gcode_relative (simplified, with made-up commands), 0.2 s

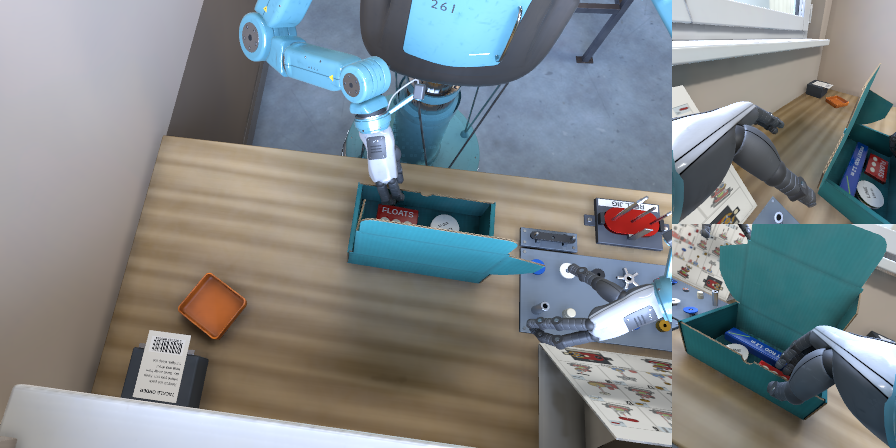R 415 -65 85, 6 38 -92, 100 4 8, 23, tips 16 28 124, 21 66 125, 5 65 125. L 615 196 201, -34 -58 -74, -86 50 0, 96, tips 15 12 123, 21 -106 124, 4 -106 125. Base. Camera 820 -118 969, -33 -6 -94, -17 99 0

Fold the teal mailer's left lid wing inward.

T1 G91 G1 X-0.4 Y0.9 Z-14.3
